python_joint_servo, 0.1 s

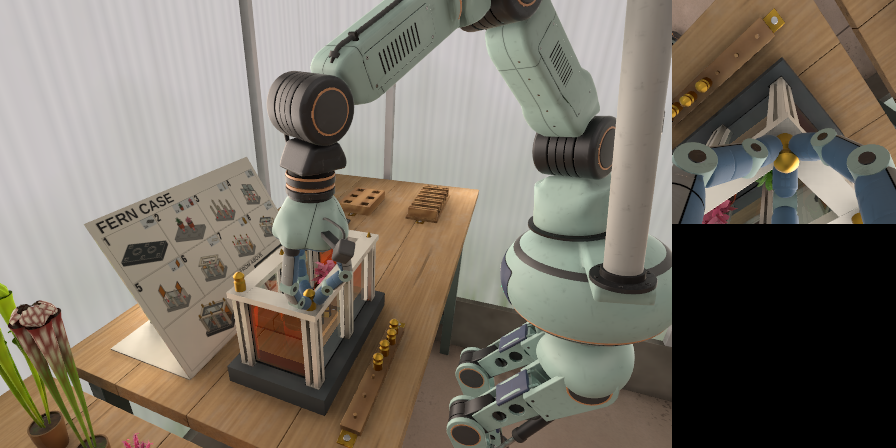R joints -58 35 79 -11 60 42, 312 489 192, 4 1 -100, 94 35 5, 8, tips 0 -10 144, 10 7 145, -11 7 145. Torso joints 250. Base. Camera 99 879 504, 37 -83 -42, -92 -40 -2
arm.servo_j([-1.005, 0.610, 1.377, -0.191, 1.044, 0.739])
arm.gripper.move(0.008)
arm.move_thumb(0.000, -0.010, 0.144)
arm.move_index(0.010, 0.007, 0.145)
arm.move_middle(-0.011, 0.007, 0.145)
torso.move(0.250)
base.move(0.000, 0.000, 0.000)

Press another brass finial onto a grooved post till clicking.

arm.servo_j([-1.005, 0.609, 1.374, -0.188, 1.055, 0.736])
arm.gripper.move(0.047)
arm.move_thumb(0.000, 0.024, 0.116)
arm.move_index(-0.031, -0.018, 0.097)
arm.move_middle(0.032, -0.017, 0.096)
